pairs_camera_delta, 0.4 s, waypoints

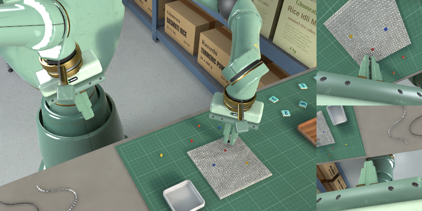R -143 12 662, 15 67 73, -87 44 -22, 0. L 176 81 817, 0 72 69, -94 -23 24, 5. Camera 642, 0 -73 -68

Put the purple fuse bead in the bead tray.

R: position x=+0 y=+0 z=+0 | L: position x=-17 y=-2 z=-31 rotation rx=-0.6 ry=+0.1 rz=-0.2 grip=+2
